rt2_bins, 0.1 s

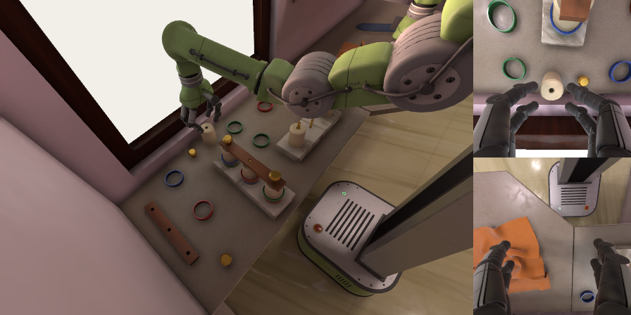R 233 -201 138, 0 0 -100, 0 100 0, 126, tips 18 -74 147, 18 74 147, -18 74 147, -18 -74 147. L 568 335 99, -1 0 -100, 0 100 0, 44, tips 18 30 146, 18 -30 147, -18 -30 147, -18 30 147. Base. Camera 111 602 603, 45 -37 -81, -72 -69 -9

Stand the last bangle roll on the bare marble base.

0 128 128 128 128 128 128 0 128 128 128 128 128 128 128 128 128 128 128 128 128 128 128 128 128 128 165 128 128 128 128 128 128 128 128 128 128 128 128 128 128 128
